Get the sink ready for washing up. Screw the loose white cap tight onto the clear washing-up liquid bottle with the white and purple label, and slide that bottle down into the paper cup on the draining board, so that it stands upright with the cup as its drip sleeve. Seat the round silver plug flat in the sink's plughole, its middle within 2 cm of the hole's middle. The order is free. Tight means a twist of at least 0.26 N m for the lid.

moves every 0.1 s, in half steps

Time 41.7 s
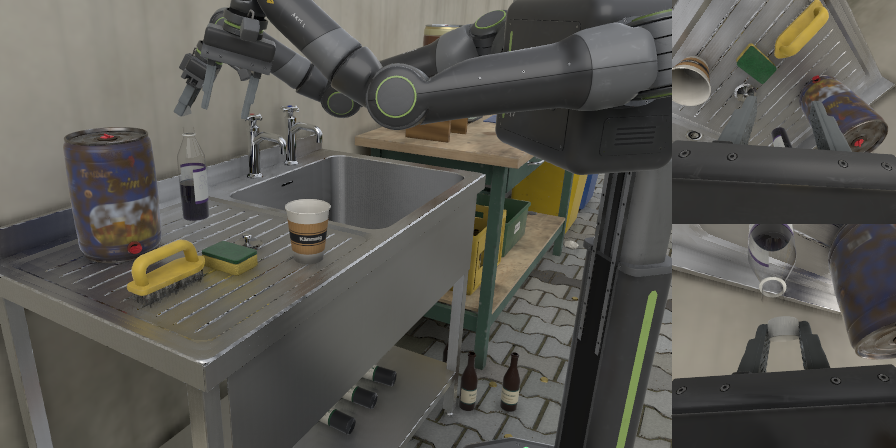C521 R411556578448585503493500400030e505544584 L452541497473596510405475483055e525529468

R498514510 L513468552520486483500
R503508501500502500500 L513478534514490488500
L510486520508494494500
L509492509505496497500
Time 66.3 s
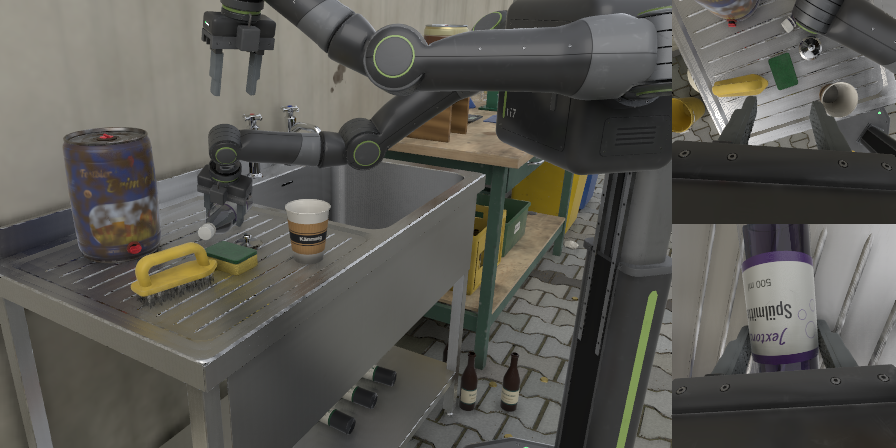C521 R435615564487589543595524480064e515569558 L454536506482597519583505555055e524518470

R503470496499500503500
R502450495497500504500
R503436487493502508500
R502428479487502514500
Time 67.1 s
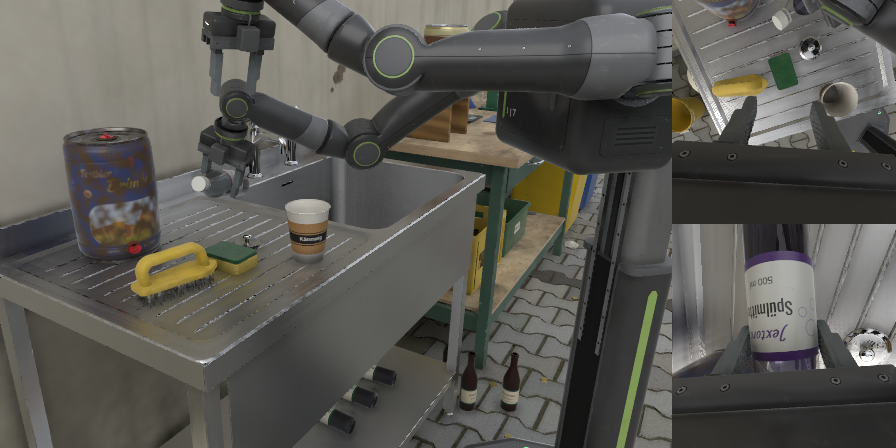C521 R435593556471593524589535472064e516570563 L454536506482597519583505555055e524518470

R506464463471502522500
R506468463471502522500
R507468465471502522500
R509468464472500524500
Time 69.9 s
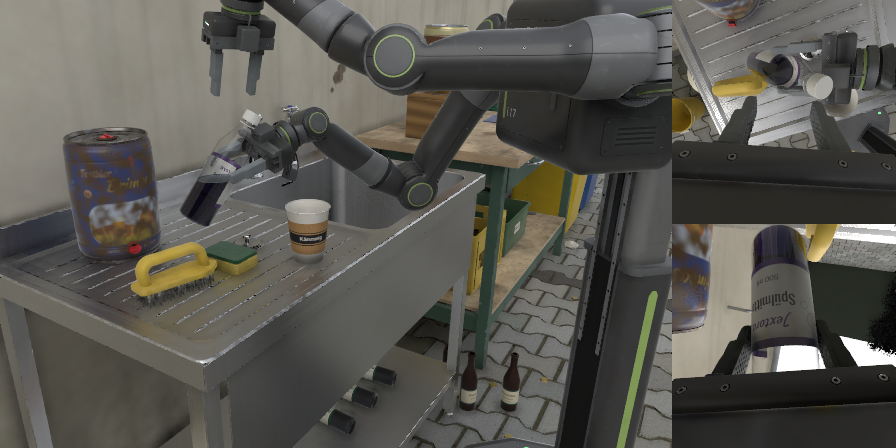C521 R445571510426524437568526431062e545595566 L454536506482597519583505555055e524518470

R504494498490492512500
R505494497495496507500
R504498498
R504498498500500500500
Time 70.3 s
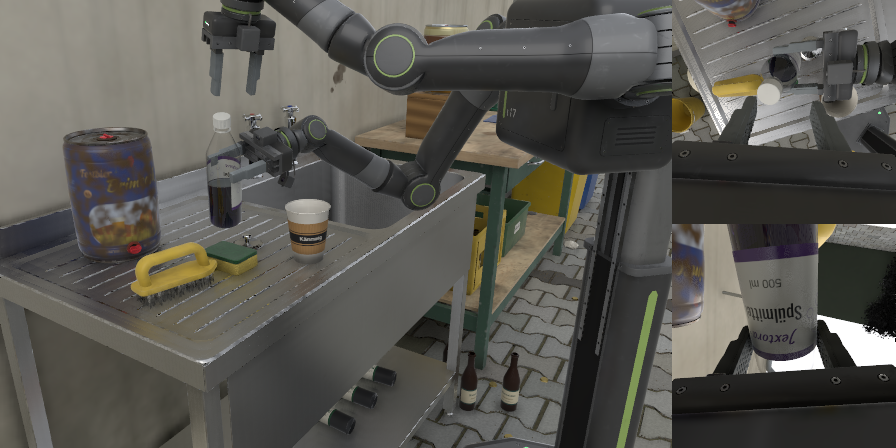C521 R445571510427517433568526432062e547596568 L454536506482597519583505555055e524518470

R504496498
hold
hold
R504496498501500502504
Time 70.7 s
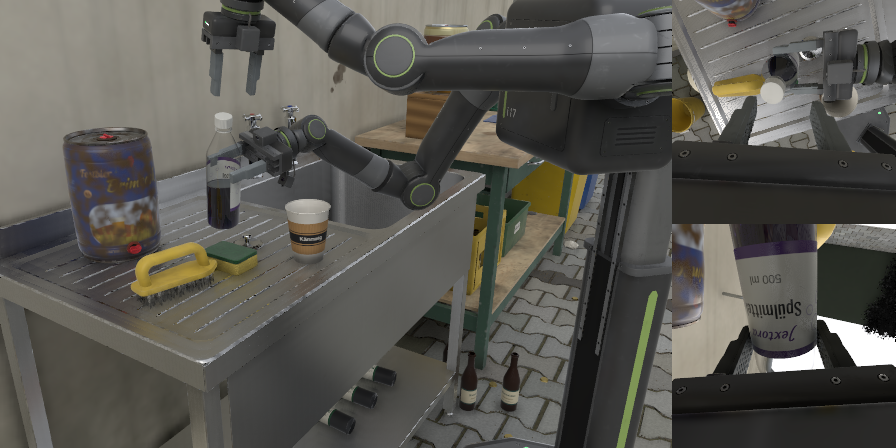C521 R445571510428517433569526432062e547595568 L454536506482597519583505555055e524518470

hold
R504496498500500500500
hold
R504496498
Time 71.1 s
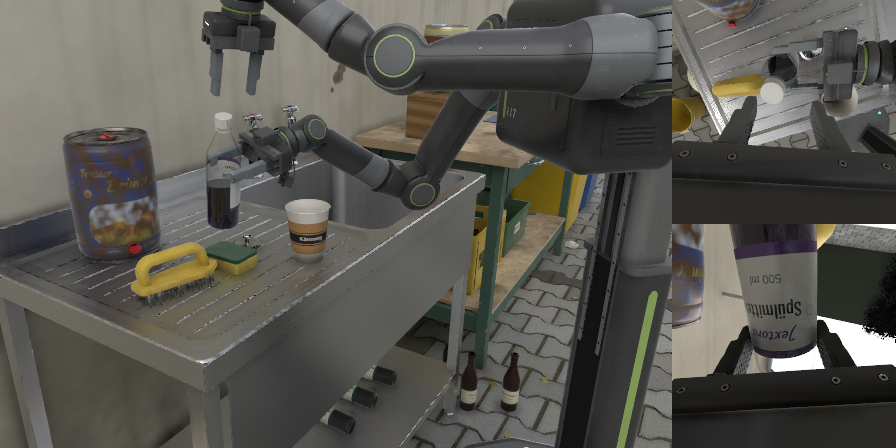C521 R445571510428517433569526432062e547595568 L454536506482597519583505555055e524518470

hold
hold
R505494497497498504500
R505492497496496505500 L505500497
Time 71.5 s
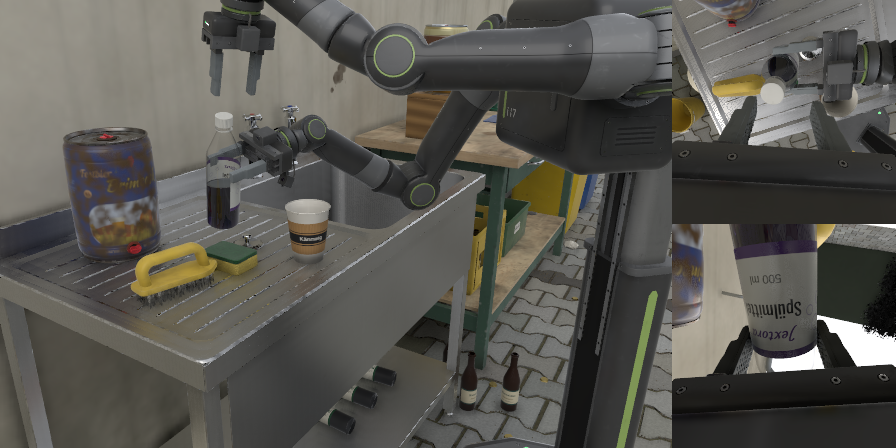C521 R445571510428516433569526432062e547595568 L454536506482597519583505555055e524518470

R505490497493492508500 L504506498
R504486495490490512500 L503516501
R505488497491492509500 L499530503
R505490497494494505500 L496536502
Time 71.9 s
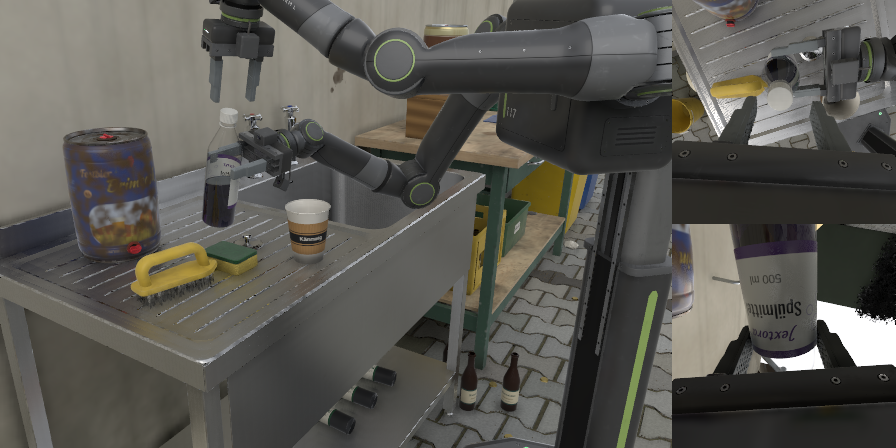C521 R446569509431507428571526435062e547595571 L454540507482597519583505555055e524520471

L498534501
R504494498 L500526500
L503516501
L504508500
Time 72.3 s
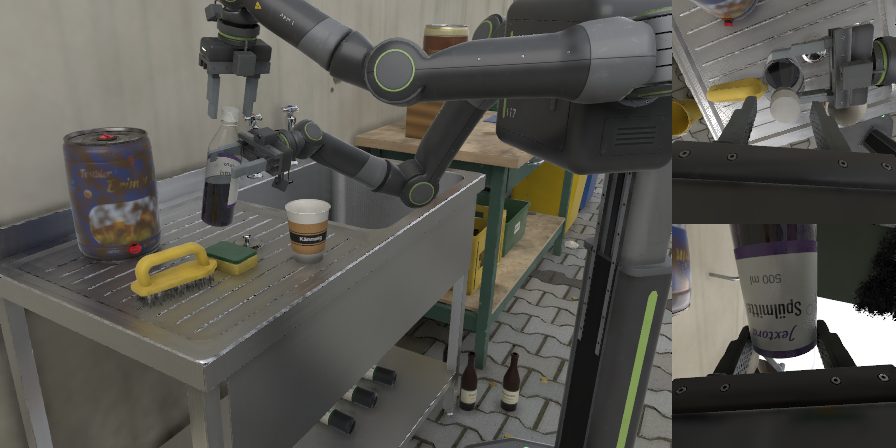C521 R446568509432506427572526436062e547595571 L452546507482597519583505555055e525523471

hold
hold
L505498497500500500466
hold
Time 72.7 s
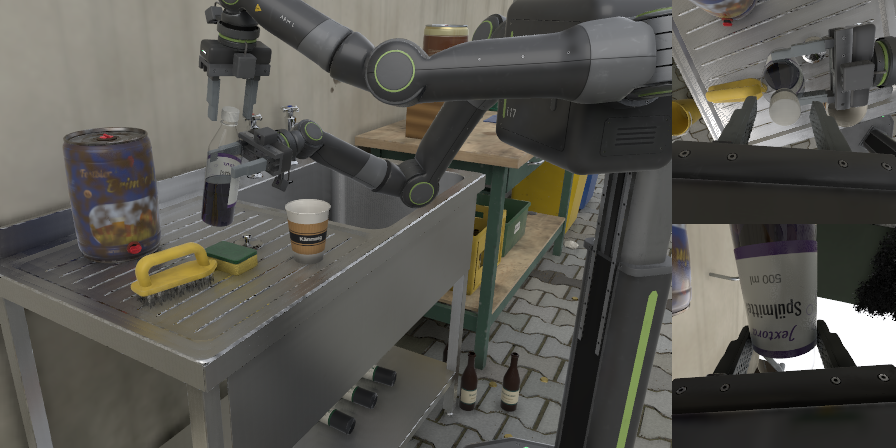C521 R446568509432506427572526436062e547595571 L452547507482597519583505555055e525523472

hold
hold
hold
hold
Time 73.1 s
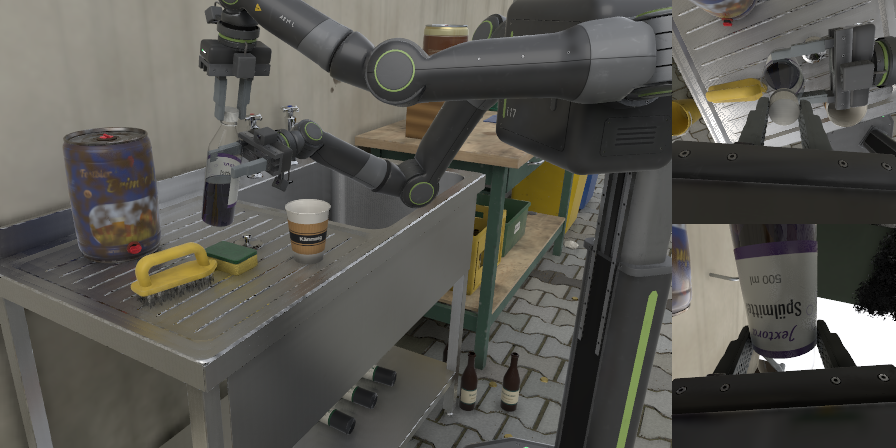C521 R446568509432506427572526436062e547595571 L452546507482597519583505555030e525523472

hold
hold
L505498497501502502500
L505500497499512503500
L504502498496526505500
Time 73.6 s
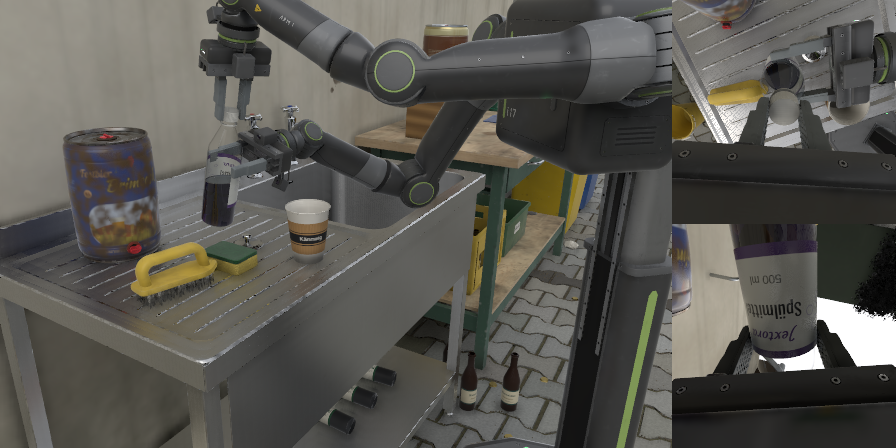C521 R446569509432506427572526436062e547595571 L452547507482597519587506549030e525523471

L504502500490556512500
L506502499484584517500
L506502499483598520500
L506500499483600520500
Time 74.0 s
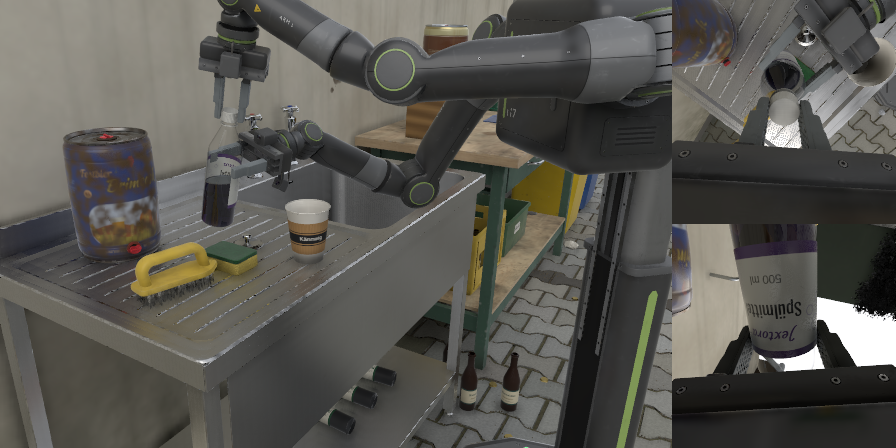C521 R446569510432506427572526436062e547595571 L452547507482597519597520488030e525523472

L506500499481600521500
L506500499481600521500
L506502499483600520500
L506502499483600520500
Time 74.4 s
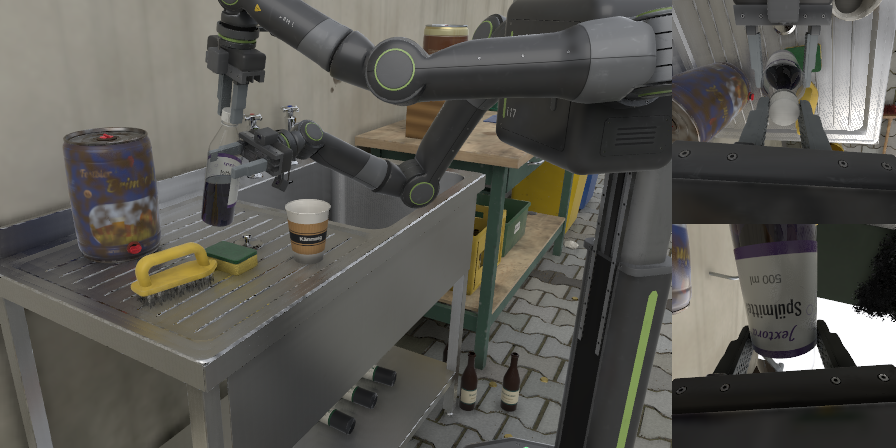C521 R446569510432506427572527436062e547595571 L452547507482597518558525423030e525522472

L506500499483602520500
L506500499483602520500
L506500499483600520500
L506500499485600519500
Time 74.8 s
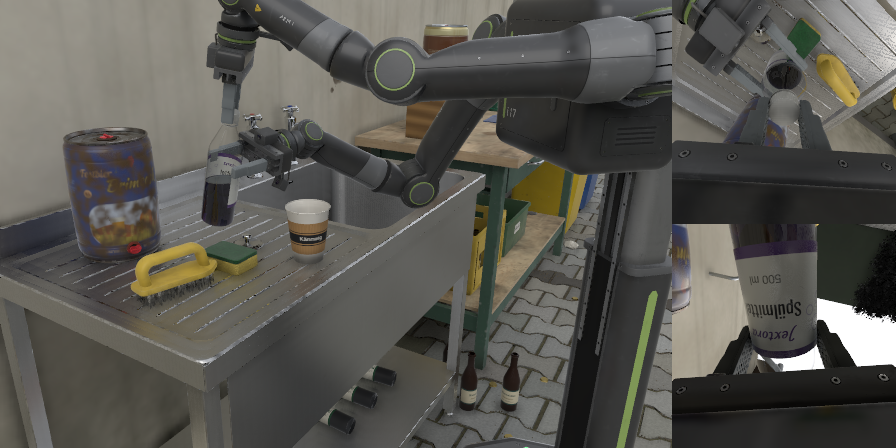C521 R446568509432506427572527436062e547595571 L452547507482597518485515402030e525522472

L506500499485602519500
L506500499483602520500
L508500498483600520500
L508500498485600519500
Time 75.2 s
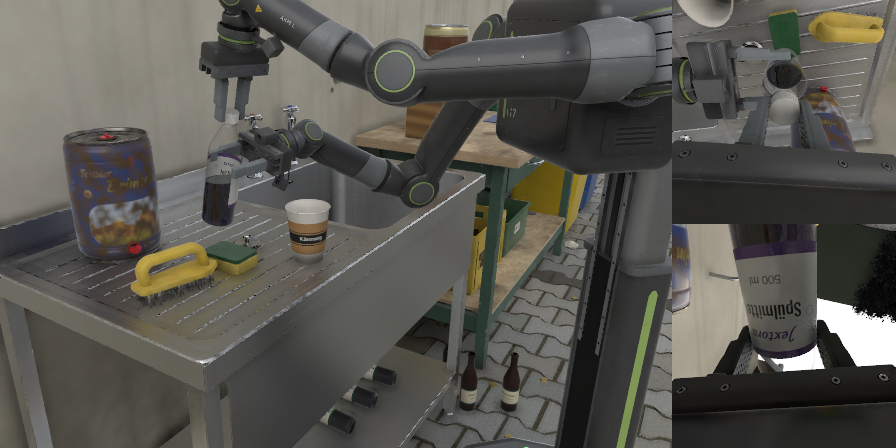C521 R446568509432507427572527436062e547595571 L452547508481597518421496439030e525523472

L507500496484602517500
L507500496482602518500
L507498496482600518500
L508498498482600518500
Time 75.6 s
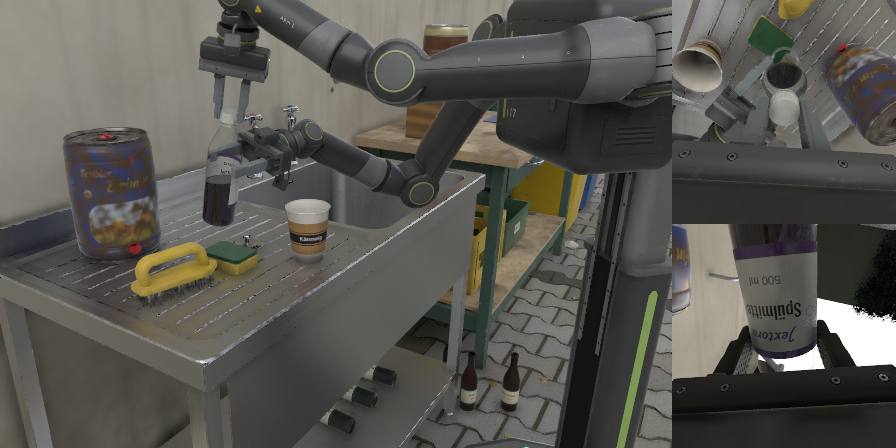C521 R446568509432507427572526436062e547595571 L452547508482597518403479511030e525523472

L508498498482600518500
L507498496482602518500
L507500496483602520500
L507498496483600520500
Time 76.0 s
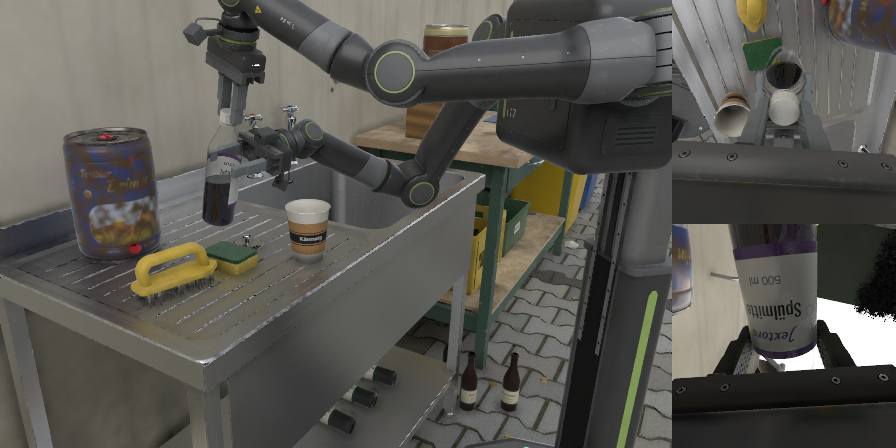C521 R446568510432506427571527435062e547595571 L452547508482596519441474576030e525523472

L507498496481602519500
L505498497481596519500
L507498496489562513500
R502498499499496498500 L508498498
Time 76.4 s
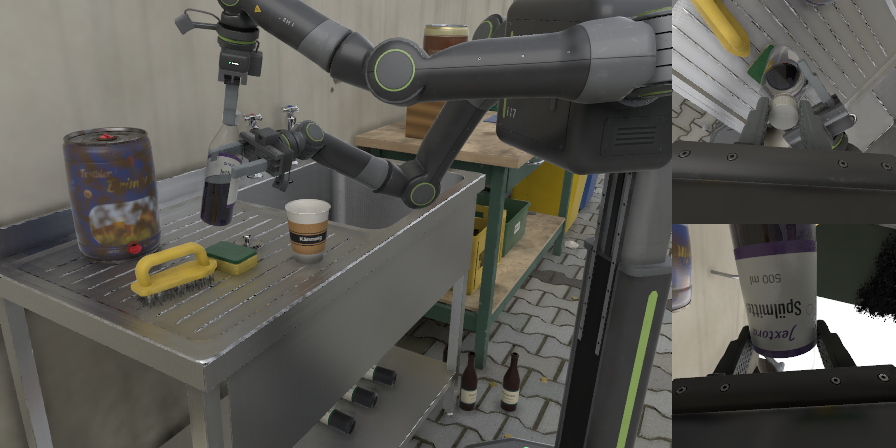C521 R446568509432505427571528435062e548596571 L452547508482597519491480598030e525523472

R501498497
hold
hold
hold
L508498498499508503500
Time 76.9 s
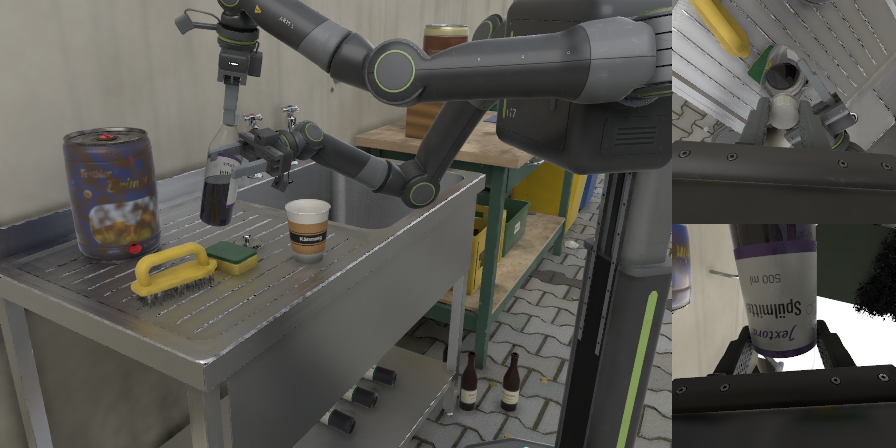C521 R446568509432505427571528436062e547595571 L452547507482597519492480598030e525523472

L508498498495534507500
L507498496491554509500
L505498497493540508500
L505496497498518505500
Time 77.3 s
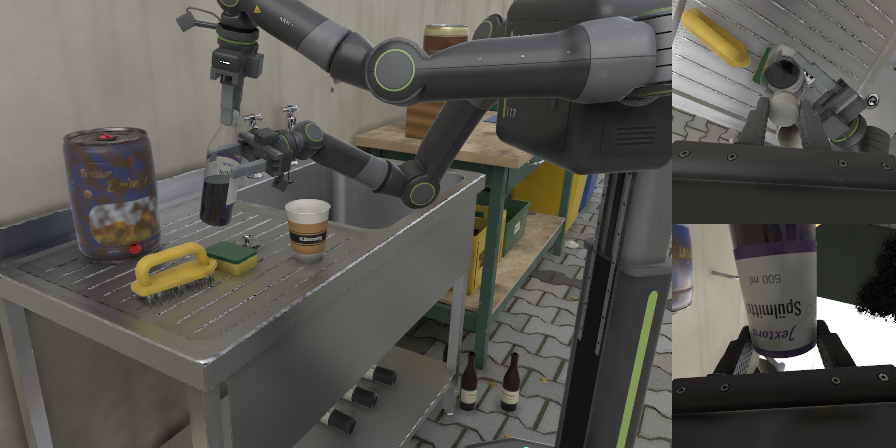C521 R445568509431505428571527435062e547595570 L452547508483597519516484597030e525523472

R505496497
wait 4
L505496497
hold
hold
L505496497501504502525
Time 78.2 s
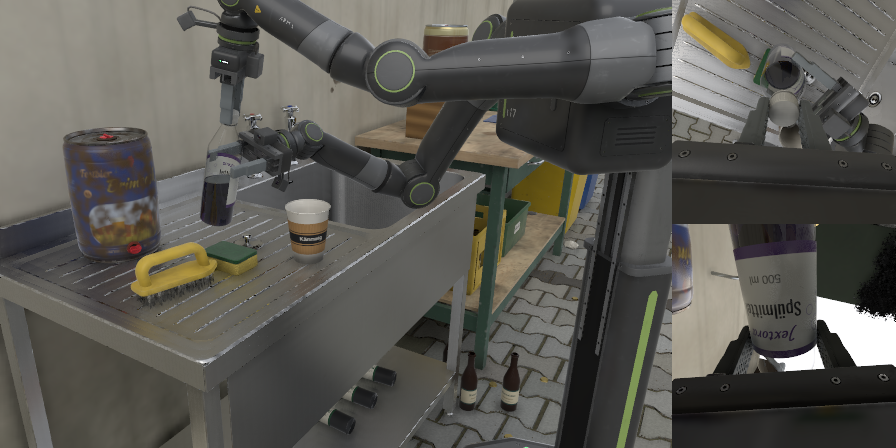C521 R445568509432506427571527435062e547595571 L452547507482597519519485597030e525523472

hold
hold
hold
hold
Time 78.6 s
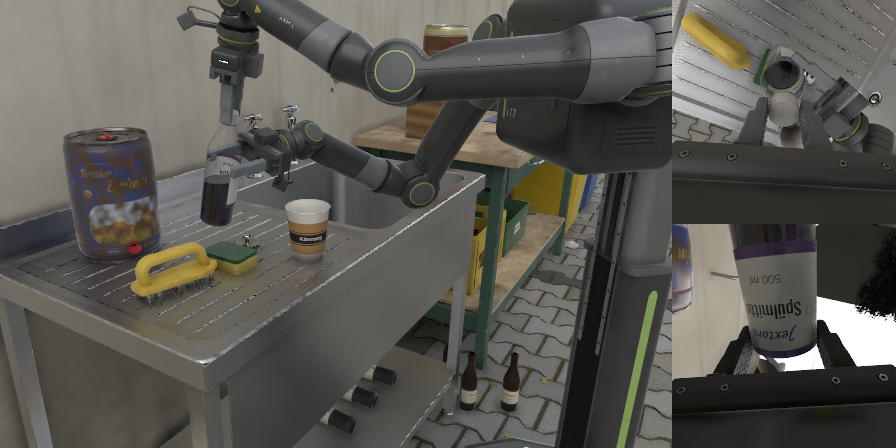C521 R445568509432506427571527435062e547595571 L452547507482597519519485597032e525523472

hold
hold
L505500497500500500500
L507494496
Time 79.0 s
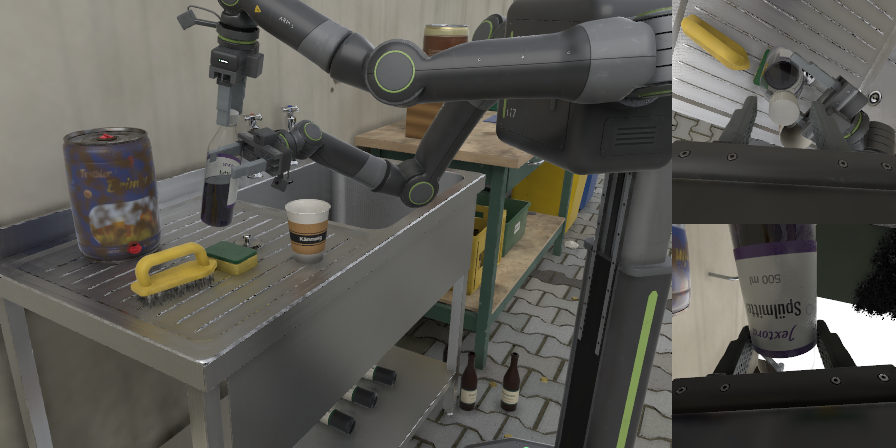C521 R446569509433506426572526436062e547595571 L452547507482596519521485597055e525523472

L511484495
L511468490501500502500
L511450483502498504500
R506494499499500498500 L511436469503496510500
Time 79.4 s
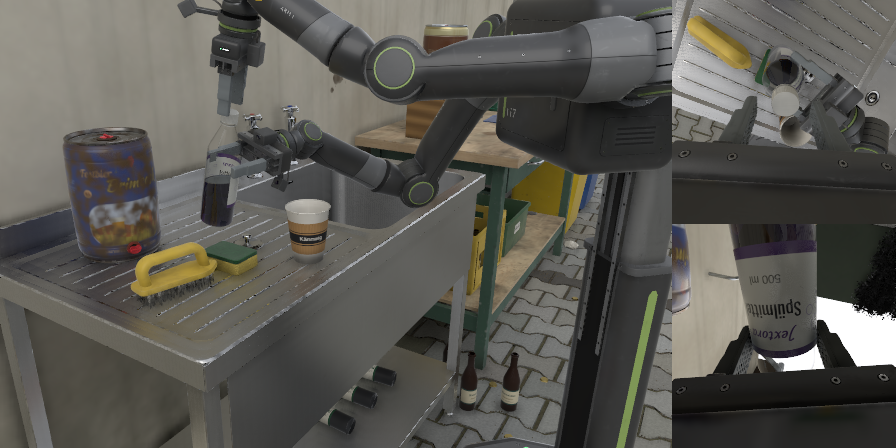C521 R446568509433506426572526436062e547595571 L453540506481596519520484597055e524522470

R509492500495500496500 L508428453504494516500
R514486502494500492500 L502432438506492520500
R518482504488502486500 L496444426507490526500
R523476506485502480500 L494460413504488529500
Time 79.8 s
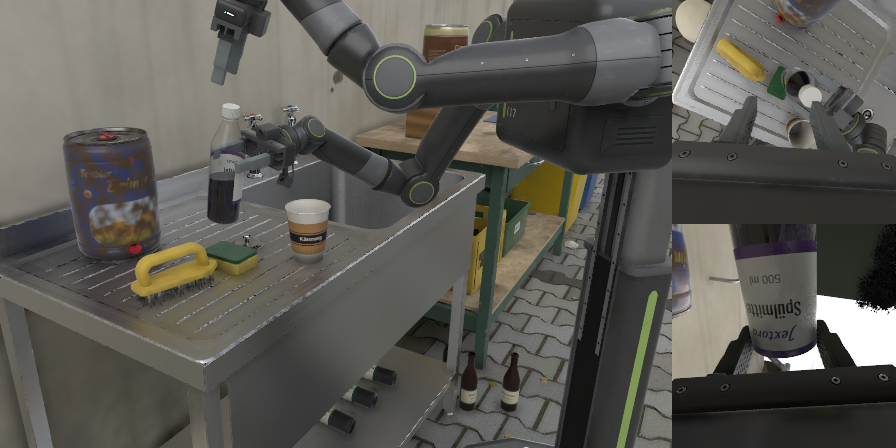C521 R448566510433507426574517434062e547595572 L452526493465591521517484597055e523525462

R530472510482502478500 L495470403500486531500
R539464514484502481500 L500478399500484531500
R548458516488504486500 L505486396499482532500
R562452515492508493500 L510488393498482530500
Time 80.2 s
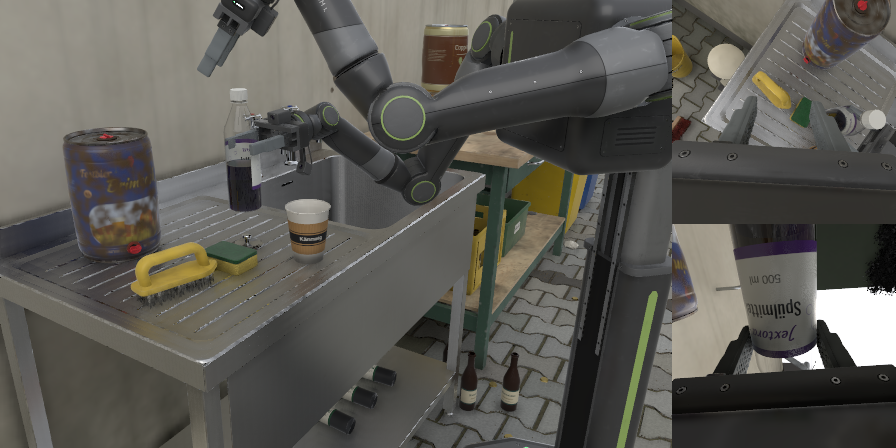C521 R455560513432509427573498432062e549595577 L452521472442580516509487599055e524537450

R574448513494510501500 L517490392497482529500
R585456512498512505500 L520490391495482530500
R589472511501514506500 L523492392494482528500
R581490508500516504500 L525492400495482525500
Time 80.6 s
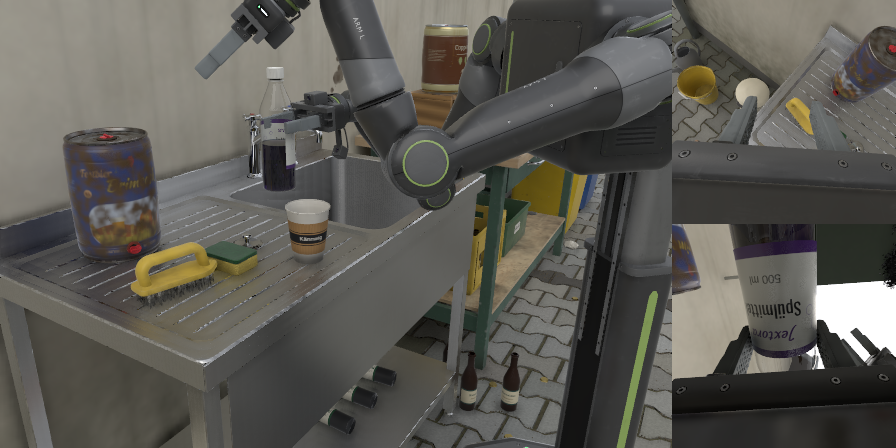C521 R473551517426507434566498425062e560600577 L456520448424565504498491600055e529549436

R566510506502514504500 L524492411494484523500
R547522505503510501500 L518494430496486518500
R528524501504508498500 L513496455497490511500
R514516502 L508496476496496506500
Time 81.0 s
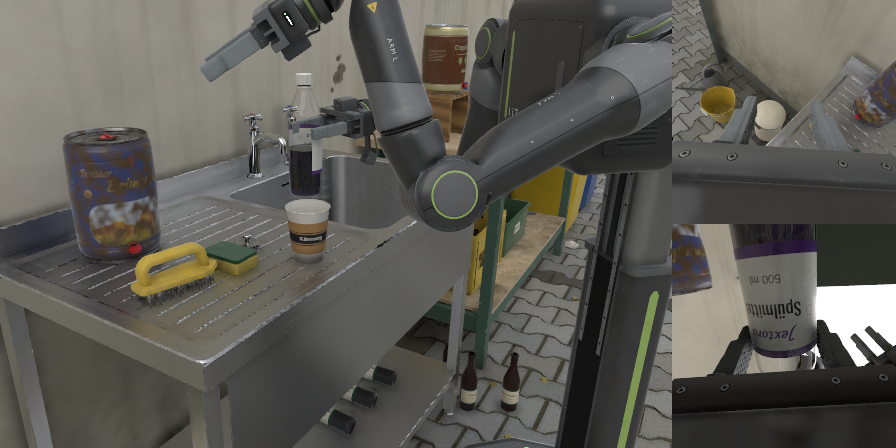C521 R483555518420508441560500420062e575604567 L460518433416554494489493599055e534555426

R505506502 L504498491499498503500
hold
R503498501500500500500 L504498503
hold
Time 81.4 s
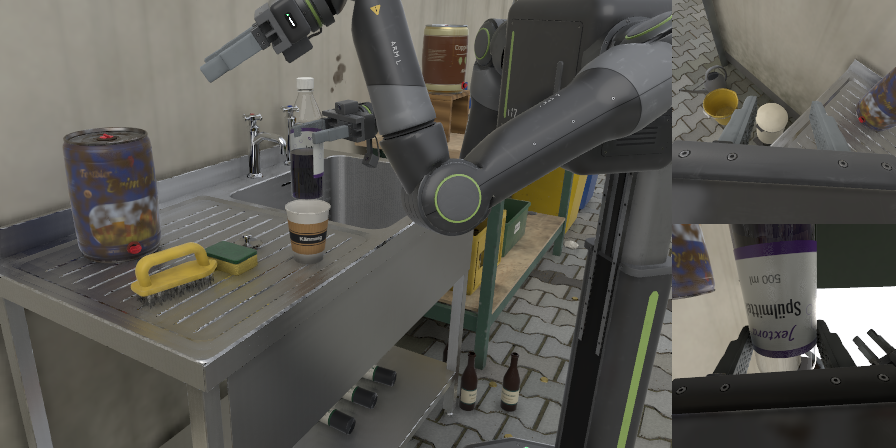C521 R484557519420509441559500419062e576605566 L460518432416553493488493599055e535555424

hold
hold
L503498501
R501500502 L499500503
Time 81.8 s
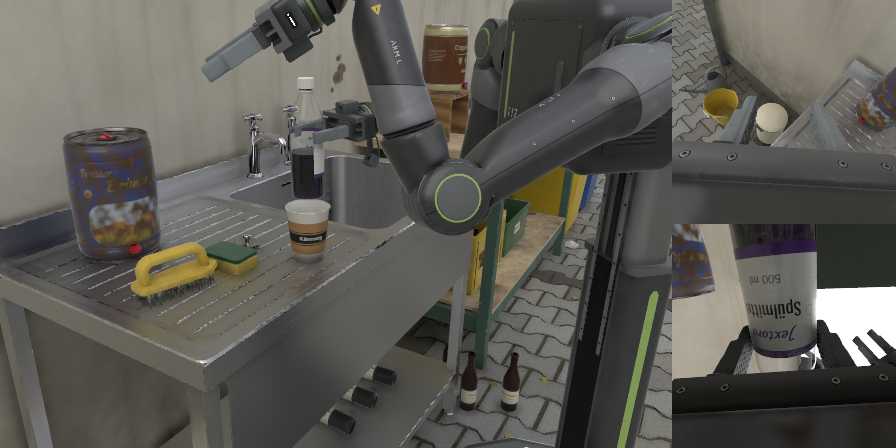C521 R484556518420509441559500419062e576605566 L460518432416553493488493599055e535555425

hold
hold
hold
hold
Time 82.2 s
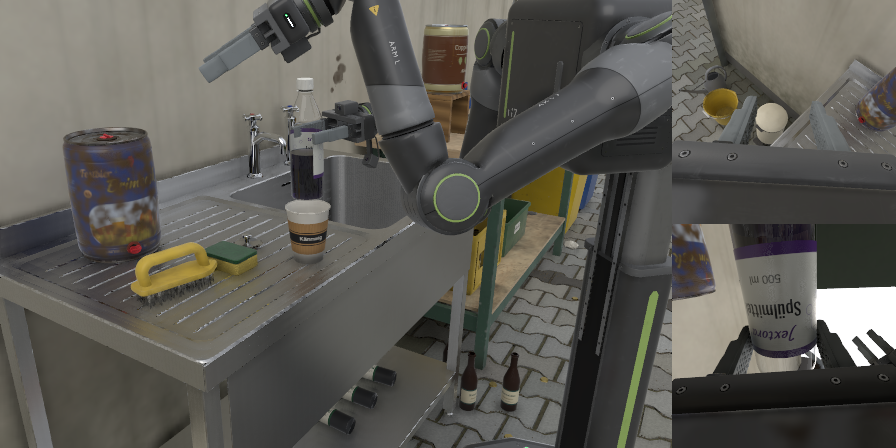C521 R484557519420509441559500419062e576605566 L459519432416553493488493599055e534555425

R504504498
R502512499
R502526499
R504538498
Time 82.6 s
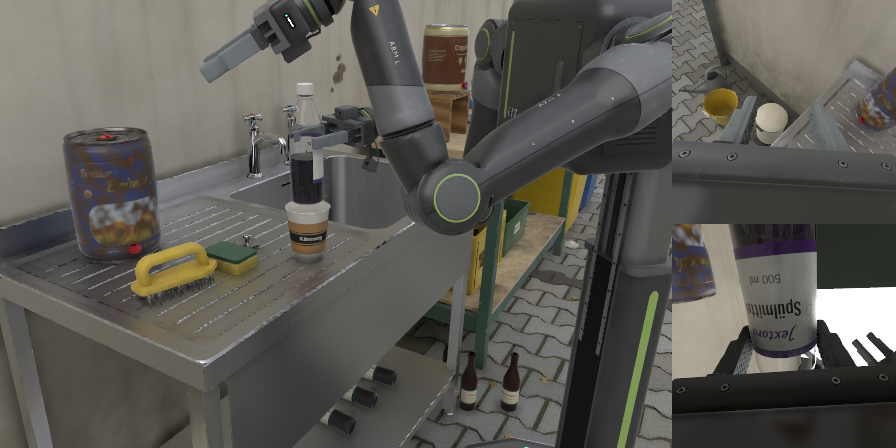C521 R483560518420509441559500420062e580605565 L459519432416553493488493599055e534555425

R504548500
R503550501
R503552501
R503550501
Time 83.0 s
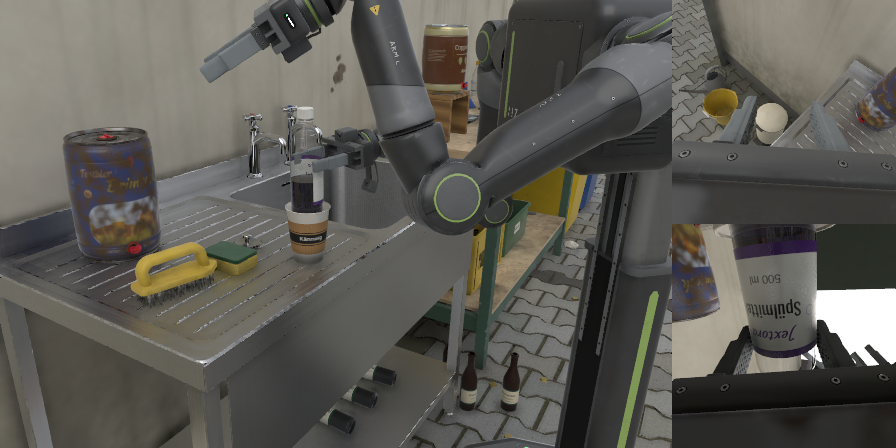C521 R483570518420509441559500420062e589605564 L459519432416553493488493599055e534555425

R503540501
R503530501
R504522500
R502514499
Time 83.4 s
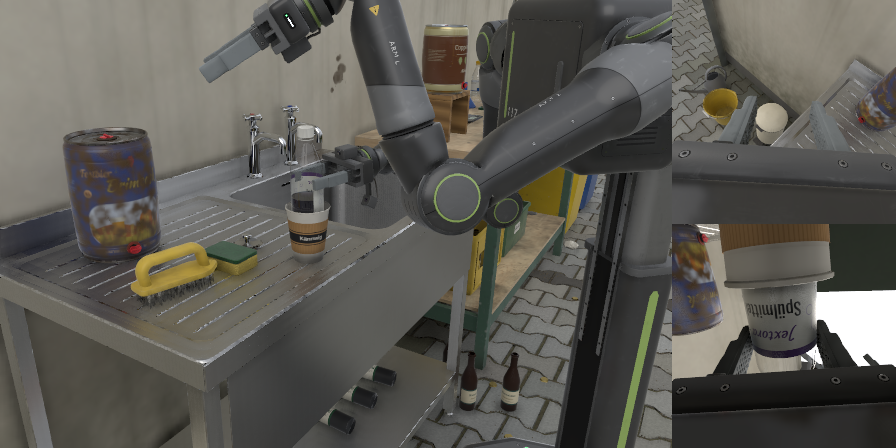C521 R484579518420509441559500420062e593605563 L459519432416553493488493599055e534555425

R502508499
R503506501
hold
hold
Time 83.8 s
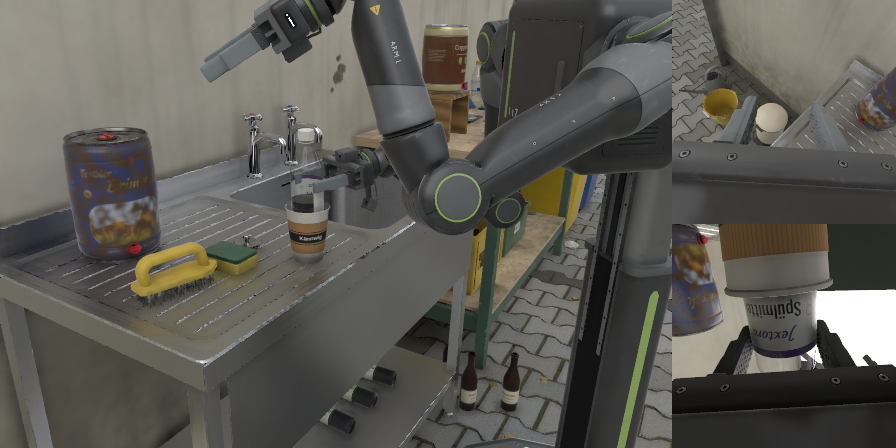C521 R484580518420508441559501419062e594605563 L460518432416553493488493599055e534555425

hold
R503506501501500497528
hold
R503506501
